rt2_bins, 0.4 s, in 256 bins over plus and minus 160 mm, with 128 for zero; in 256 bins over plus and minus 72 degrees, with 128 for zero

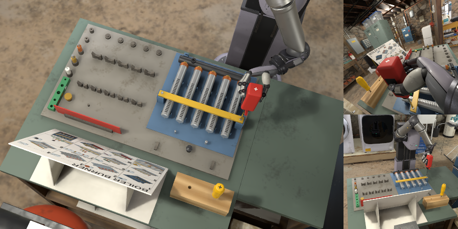R 479 -2 235, 95 2 -32, 2 -100 0, 36, tips 12 11 104, 19 60 106, 4 61 105, -10 62 102. Base. Camera 1069 -79 1344, -37 -11 -92, -33 94 3

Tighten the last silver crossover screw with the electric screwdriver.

0 128 128 137 128 128 137 187 129 128 128 128 128 128 128 128 128 128 128 128 128 128 128
